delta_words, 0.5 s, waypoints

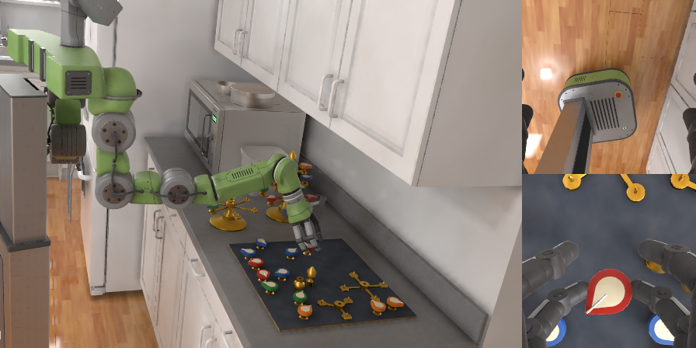R 260 782 1570, 50 86 -11, -23 0 -97, 46, tips 18 -31 147, 18 31 147, -18 24 146, -18 -24 146. L -680 858 2136, 0 100 0, 92 0 39, 126, tips 18 74 147, 18 -74 147, -18 -74 147, -18 74 147. Base. Camera 893, 4 35 94, 99 -13 0

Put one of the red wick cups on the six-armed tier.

R left 107 up 18 away 98 ccw 18 tipleft 1t500500500i500500500m500483494r500517494 L right 0 tipaway 0 B500500500
